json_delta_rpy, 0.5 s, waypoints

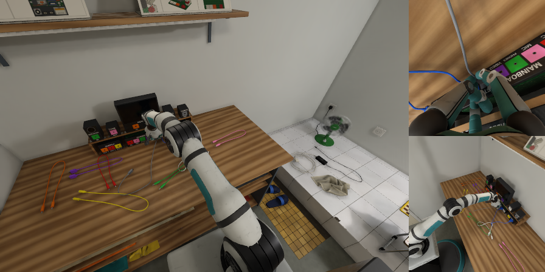R 856 140 49, 38 0 -93, 93 0 38, 26, tips 0 28 100, 8 -2 147, 12 12 150, -15 10 151, -10 -3 147. Base. Camera 20 154 783, 67 -30 -68, -41 -91 0

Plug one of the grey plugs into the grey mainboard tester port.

{"arm": {"position": {"x": 6.7, "y": 0.2, "z": 0.3}, "grip": 0.07, "thumb": {"thumb_x": 0.0, "thumb_y": 0.1, "thumb_z": -0.1}, "index": {"index_x": -8.8, "index_y": 3.6, "index_z": -5.2}, "middle": {"middle_x": -11.9, "middle_y": -4.1, "middle_z": -4.9}, "ring": {"ring_x": 14.1, "ring_y": -6.8, "ring_z": -5.9}, "little": {"little_x": 6.9, "little_y": 6.5, "little_z": -4.6}}, "base": {"forward": -0.1, "left": 0.1, "turn_left": 0.0}}
